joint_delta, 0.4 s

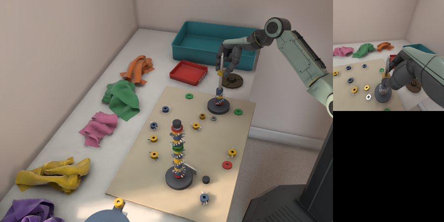R joints 92 -2 115 26 -74 7, 196 -475 208, 47 0 -88, 4 -100 2, 13, tips 20 31 149, 21 74 150, 8 54 77, -13 51 68. Torso joints 755. Camera 879 333 960, -34 -65 -68, -86 50 -5

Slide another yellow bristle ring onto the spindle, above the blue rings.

R499481408517601448487t500516496i502484495m500500500r500501499
